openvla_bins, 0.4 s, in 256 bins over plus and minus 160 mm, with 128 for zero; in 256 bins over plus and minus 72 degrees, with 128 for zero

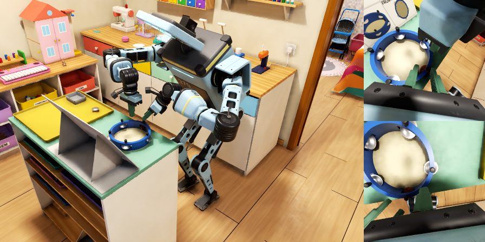R -251 -35 1424, -3 84 54, -78 -36 51, 0. L -177 -24 1388, -65 55 53, 23 -52 82, 30. Base. Camera 1608, 3 -84 -54

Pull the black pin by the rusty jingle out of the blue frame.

127 133 131 128 128 128 1 125 130 133 128 128 128 60 128 128 128
